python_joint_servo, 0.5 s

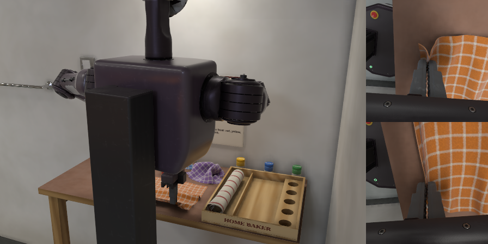R joints 81 -11 -115 97 -67 -12 98, 265 99 35, 1 0 -100, 99 17 1, 3. L joints 74 71 -117 134 -60 -32 65, 240 246 36, 0 0 -100, 98 17 0, 2. Torso joints 830. Base. Camera -709 -536 672, 82 50 -28, 52 -85 0
right.servo_j([1.422, -0.192, -2.012, 1.695, -1.175, -0.206, 1.712])
right.gripper.move(0.003)
left.servo_j([1.287, 1.242, -2.043, 2.335, -1.045, -0.562, 1.136])
left.gripper.move(0.002)
torso.move(0.830)
base.move(0.000, 0.000, 0.000)

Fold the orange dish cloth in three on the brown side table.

right.servo_j([1.374, -0.209, -2.054, 1.686, -1.153, -0.250, 1.722])
left.servo_j([1.215, 1.225, -2.078, 2.306, -0.953, -0.627, 1.083])
left.gripper.move(0.003)
